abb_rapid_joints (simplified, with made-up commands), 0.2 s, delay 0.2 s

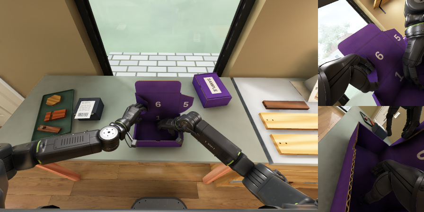R joints 21 24 -45 96 -137 57 161, 453 -35 874, 2 1 -100, 50 86 2, 70, tips 12 -2 104, 18 81 105, 3 80 106, -10 81 102, -23 82 89. L joints 42 51 -84 118 147 42 -88, 486 81 989, 54 -27 -80, -71 36 -60, 31, tips 12 -17 104, 18 -63 106, 3 -60 105, -10 -62 102, -23 -63 92. Torso joints 857. Base. Head 0 52. Camera 123 1 1520, 62 0 -79, 0 -100 0
T_ROB_R: MoveAbsJ [20.7,24.4,-45.4,96.1,-137.0,57.1,160.8], v10, fine, tool0;
T_ROB_R: g_MoveTo 70.1;
T_ROB_R: Set_thumb [12.3,-2.0,104.4];
T_ROB_R: Set_index [18.1,81.0,105.2];
T_ROB_R: Set_middle [3.2,80.4,105.6];
T_ROB_R: Set_ring [-10.4,81.3,102.4];
T_ROB_R: Set_little [-23.0,82.0,88.9];
T_ROB_L: MoveAbsJ [42.0,50.9,-84.4,117.8,147.1,42.1,-87.5], v10, fine, tool0;
T_ROB_L: g_MoveTo 31.2;
T_ROB_L: Set_thumb [12.4,-17.5,104.1];
T_ROB_L: Set_index [18.3,-62.9,105.9];
T_ROB_L: Set_middle [3.0,-59.7,105.0];
T_ROB_L: Set_ring [-10.5,-61.7,101.7];
T_ROB_L: Set_little [-23.4,-63.5,91.5];
Set_torso [856.9];
Set_base [0.0,0.0,0.0];
Set_head [0.0,52.0];

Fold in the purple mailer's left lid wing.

T_ROB_R: MoveAbsJ [20.8,23.9,-45.9,94.1,-136.7,56.7,159.9], v40, fine, tool0;
T_ROB_R: g_MoveTo 71.1;
T_ROB_R: Set_thumb [13.3,-0.6,104.8];
T_ROB_R: Set_index [18.1,80.9,105.2];
T_ROB_R: Set_middle [4.2,86.2,106.5];
T_ROB_R: Set_ring [-10.4,81.5,102.4];
T_ROB_R: Set_little [-22.9,82.2,89.0];
T_ROB_L: MoveAbsJ [41.4,39.9,-82.0,112.8,150.9,60.4,-90.7], v300, fine, tool0;
T_ROB_L: g_MoveTo 32.4;
T_ROB_L: Set_thumb [11.8,-17.6,104.2];
T_ROB_L: Set_index [17.7,-61.6,105.6];
T_ROB_L: Set_middle [3.5,-62.3,105.4];
T_ROB_L: Set_little [-23.3,-64.1,91.5];
Set_torso [856.0];
